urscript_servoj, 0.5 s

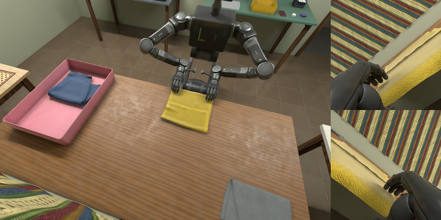R joints 79 40 -116 128 -25 -93 108, 484 -117 -6, 67 0 -74, 74 5 67, 63, tips 15 7 125, 21 86 125, 4 86 125, -12 86 121, -26 82 111. L joints 82 37 -118 127 -23 -94 109, 486 105 -3, 67 -1 -74, -74 6 -67, 63, tips 15 -8 124, 21 -86 125, 4 -86 125, -13 -86 122, -28 -89 109. Torso joints 186. Base. Camera 1263 17 870, -55 -16 -82, -30 95 2
servoj([1.3795, 0.6923, -2.0250, 2.2272, -0.4427, -1.6168, 1.8799]) # right
rq_move(87) # right
set_thumb([0.015, 0.007, 0.125]) # right
set_index([0.021, 0.086, 0.125]) # right
set_middle([0.004, 0.086, 0.125]) # right
set_ring([-0.012, 0.086, 0.121]) # right
set_little([-0.026, 0.082, 0.111]) # right
servoj([1.4313, 0.6437, -2.0680, 2.2218, -0.4061, -1.6404, 1.9095]) # left
rq_move(88) # left
set_thumb([0.015, -0.008, 0.124]) # left
set_index([0.021, -0.086, 0.125]) # left
set_middle([0.004, -0.086, 0.125]) # left
set_ring([-0.013, -0.086, 0.122]) # left
set_little([-0.028, -0.089, 0.109]) # left
set_torso([0.186])
set_base([0.000, 0.000, 0.0000])

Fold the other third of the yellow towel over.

servoj([1.4077, 0.6918, -2.0289, 2.2259, -0.4183, -1.6080, 1.8847]) # right
rq_move(88) # right
set_thumb([0.015, 0.008, 0.125]) # right
set_index([0.021, 0.085, 0.125]) # right
set_little([-0.027, 0.085, 0.110]) # right
servoj([1.4604, 0.6446, -2.0665, 2.2261, -0.3789, -1.6327, 1.9098]) # left
rq_move(89) # left
set_index([0.021, -0.085, 0.125]) # left
set_little([-0.027, -0.089, 0.109]) # left
